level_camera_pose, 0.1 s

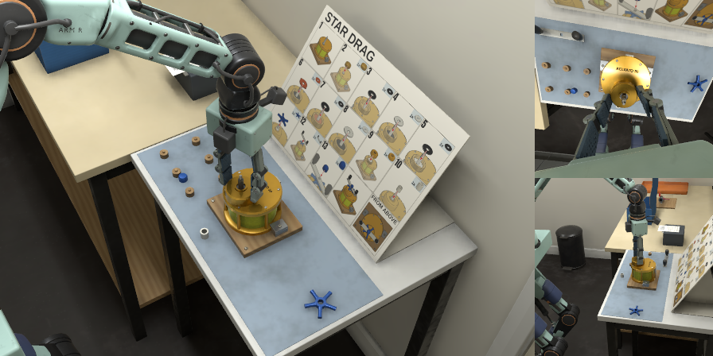R -37 953 804, 0 100 1, 81 0 -58, 57. Base. Camera 1857, 1 76 65, 100 -1 0
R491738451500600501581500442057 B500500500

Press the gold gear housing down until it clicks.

R491738451500600501581500442050
